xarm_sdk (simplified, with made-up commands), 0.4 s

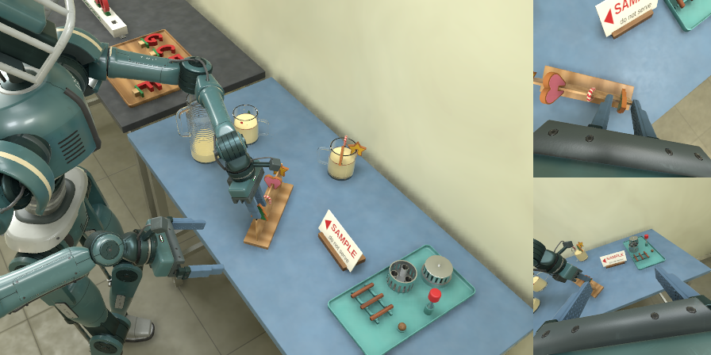R 461 -270 290, 82 39 -43, 44 -90 1, 110. L 543 -18 119, 31 -8 -95, -23 -97 1, 33. Base. Camera 626 -911 1176, -5 69 -72, 100 7 0
right.set_servo_cartesian([461.4, -270.2, 290.2, 178.8, -64.8, 27.0])
right.set_gripper_position(850)
left.set_servo_cartesian([542.9, -18.0, 119.0, 179.6, -18.4, -13.4])
left.set_gripper_position(252)
base.move(0.0, 0.0, 0.0)

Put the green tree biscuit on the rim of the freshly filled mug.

right.set_servo_cartesian([461.5, -270.1, 290.2, 178.9, -64.8, 27.0])
left.set_servo_cartesian([543.3, -18.9, 118.8, 179.5, -18.4, -13.4])
left.set_gripper_position(0)
base.move(-0.1, -0.1, 0.0)
